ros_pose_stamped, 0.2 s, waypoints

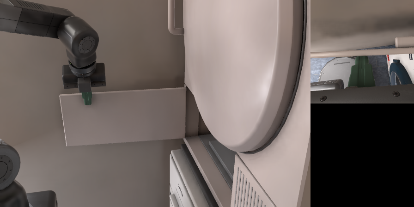R 256 -244 1065, 40 -2 -92, -5 -100 -1, 0. Camera -706 -258 1487, 89 -17 -42, -20 -98 -2
pose: {position: {x: 0.2555, y: -0.2439, z: 1.0649}, orientation: {x: 0.978, y: -0.025, z: 0.205, w: 0.003}}
gripper: {position: 0.0000}

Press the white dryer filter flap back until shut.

pose: {position: {x: 0.2574, y: -0.2444, z: 1.0649}, orientation: {x: 0.978, y: -0.025, z: 0.207, w: 0.003}}
gripper: {position: 0.0004}
